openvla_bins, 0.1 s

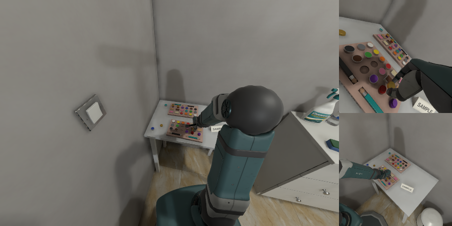R 177 111 808, 0 73 68, 8 -68 73, 9, tips 15 29 124, 15 62 125, 7 45 63. Base. Camera 687, 0 -73 -68

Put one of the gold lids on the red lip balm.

127 131 127 129 128 126 0 128 128 128 128 128 128 128 128 128 128 128 128
